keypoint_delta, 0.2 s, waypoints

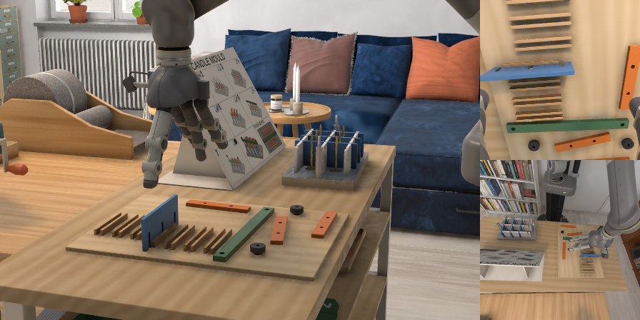R -114 347 1301, 0 100 2, 42 -2 91, 152, tips 0 -92 176, 30 123 158, 0 91 178, -30 122 159. Camera 1264, 0 26 97, 100 1 0

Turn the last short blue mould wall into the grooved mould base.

R477520468516499492484501505t500500500i500502499m500499500r500503497
